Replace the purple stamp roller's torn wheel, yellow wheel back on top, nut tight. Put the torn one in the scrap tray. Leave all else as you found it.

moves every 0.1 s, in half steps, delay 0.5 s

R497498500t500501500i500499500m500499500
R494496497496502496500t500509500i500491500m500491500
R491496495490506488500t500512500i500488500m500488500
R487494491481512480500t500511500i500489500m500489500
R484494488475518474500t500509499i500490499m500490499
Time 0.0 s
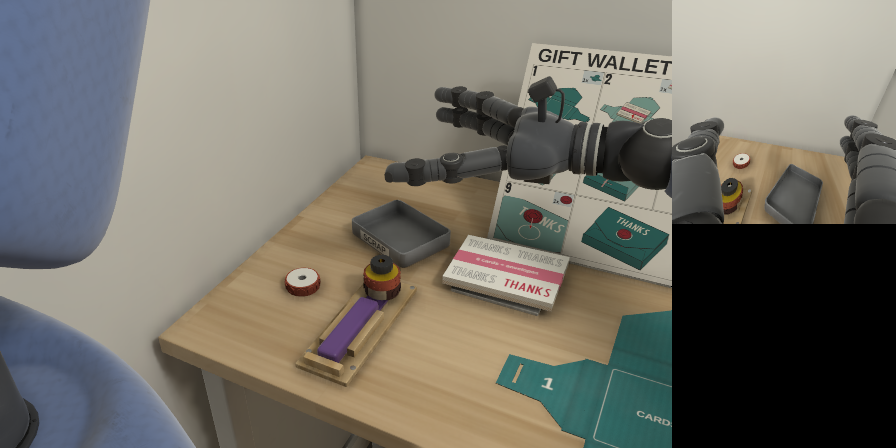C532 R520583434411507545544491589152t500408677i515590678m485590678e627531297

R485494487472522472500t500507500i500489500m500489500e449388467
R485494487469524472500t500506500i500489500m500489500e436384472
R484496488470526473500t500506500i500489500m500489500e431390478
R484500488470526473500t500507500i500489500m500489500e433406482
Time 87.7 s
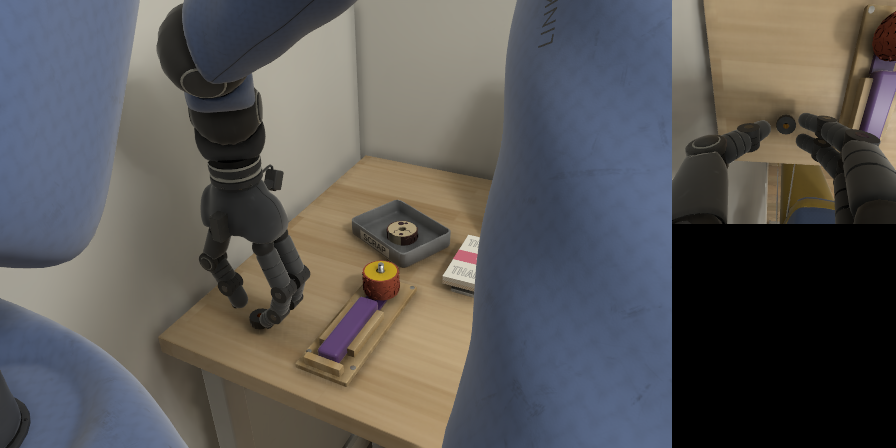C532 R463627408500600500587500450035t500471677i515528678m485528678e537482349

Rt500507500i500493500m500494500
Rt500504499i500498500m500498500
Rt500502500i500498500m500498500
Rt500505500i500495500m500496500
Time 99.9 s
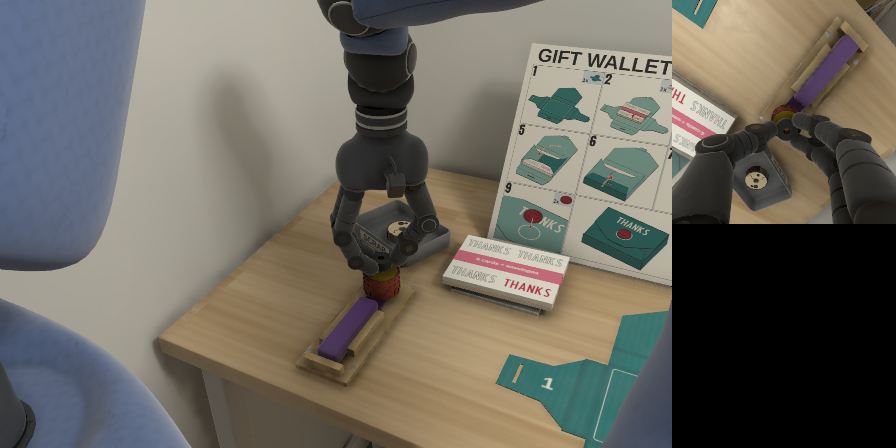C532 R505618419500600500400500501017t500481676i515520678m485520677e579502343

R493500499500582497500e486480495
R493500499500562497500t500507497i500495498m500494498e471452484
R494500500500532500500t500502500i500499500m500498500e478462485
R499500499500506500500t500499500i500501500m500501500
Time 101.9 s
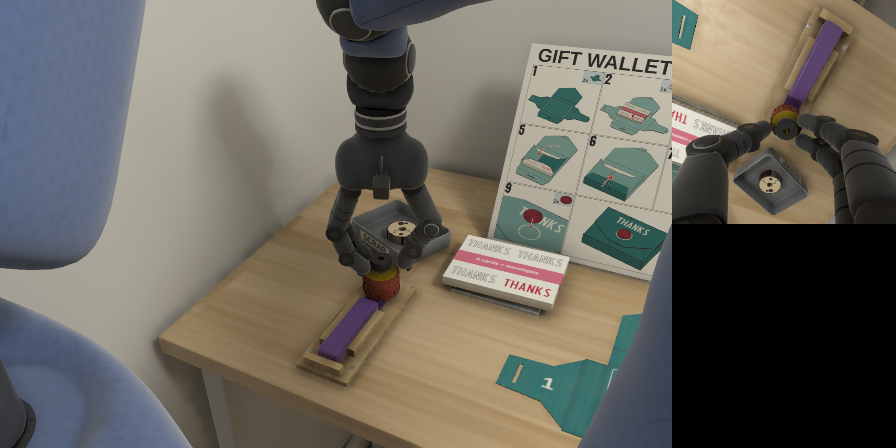C532 R504618419500600499400500503032t500472676i515527678m485526677e571491339

R496498502501396501500
R494496500500396500500
R494498500500396500500e460472490
R494498500501396501500
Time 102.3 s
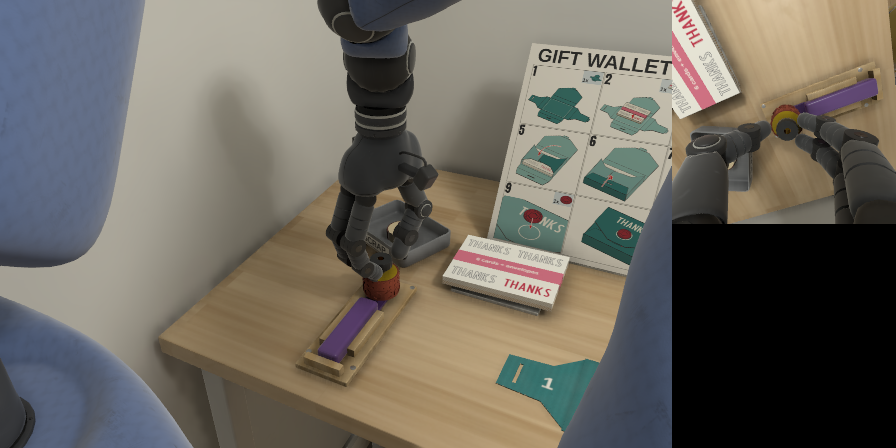C532 R504618419500600499424499435032t500472676i515527678m485526677e564485337

R496496499501396501500
R496498499501398501500e458474489
R496498499501398501500
R494496497500396500500
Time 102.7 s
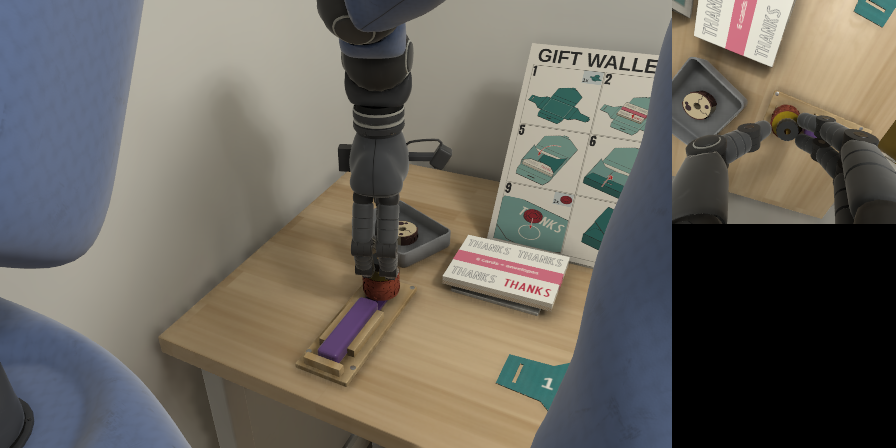C532 R504618420500600499490499400032t500472676i515527678m485526677e557479335

R497496497500396500500
R497498497501396501500e454478491
R497498497501396501500
R498496496500396500500
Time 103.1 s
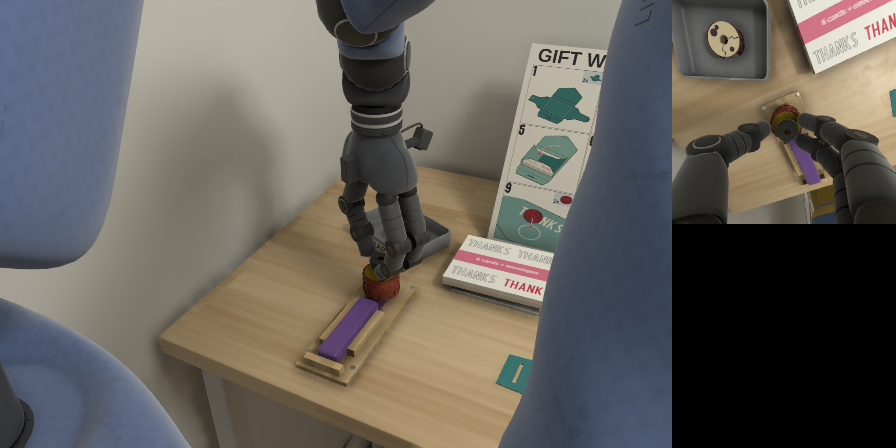C532 R503618420500600499563500422032t500472676i515527678m485526677e547472332

R498498496500396500500
R498498496501404501500t500505500i500496500m500494500e474492496
R500498497501418501500m500491500e517506502
R500498497500438500500i500496500m500497500e540514507
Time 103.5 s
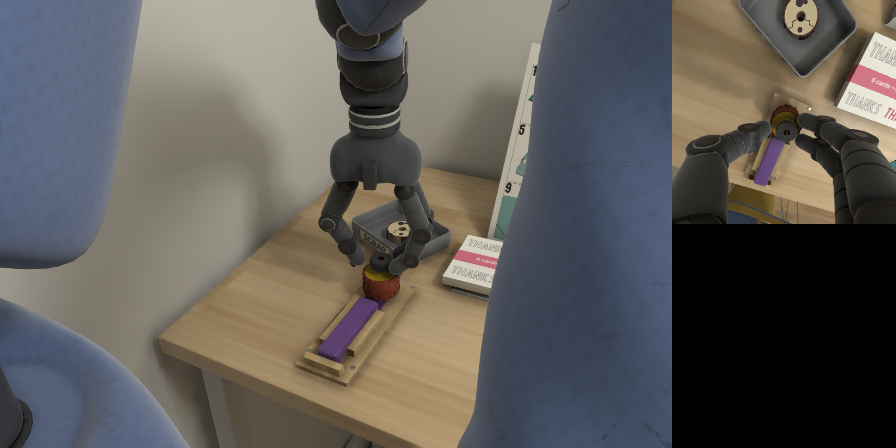C532 R503618419500600499599500488032t500472676i515527678m485526677e537467330

R500500497500462500500t500504500i500496500m500501500
R497498497500478500500t500504500i500496500
R496496499500488500500t500501500i500496500
R497498500500494500500t500501500i500499500m500499500
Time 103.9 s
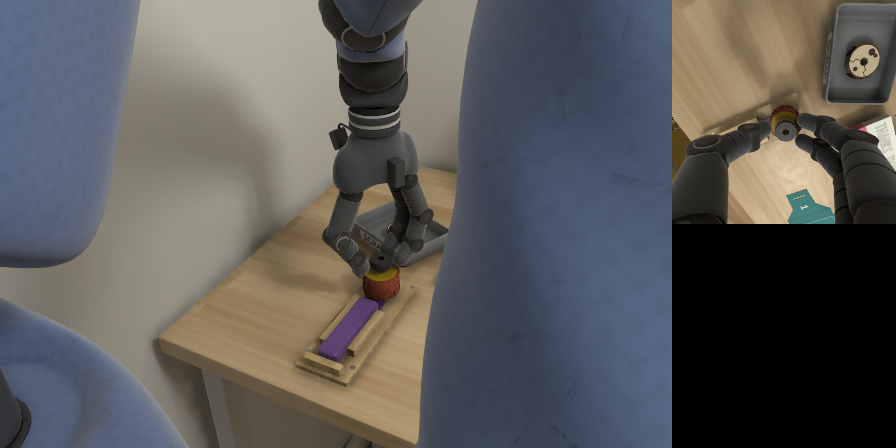C532 R503618418500600500580500560031t500472676i515526678m485526677e528463328

Rt500504498i500497499m500496499
Ri500498499
Rt500505498i500498499
Rt500505498i500497499m500496499
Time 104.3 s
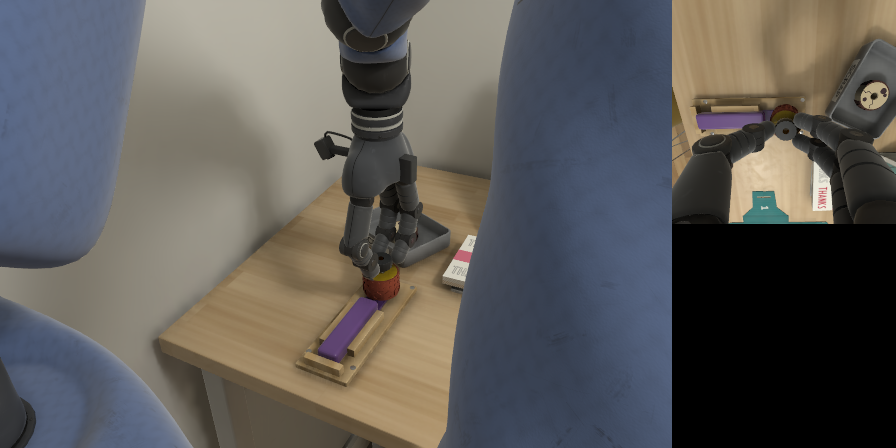C532 R503618418500600500556500583022t500478676i515521678m485523678e532465328

R497498500500512500500t500506498i500496499m500495499
R497498500500534500500
R496498502499560499500t500507498i500495499m500494499
R496498502499584499500t500508497i500495498
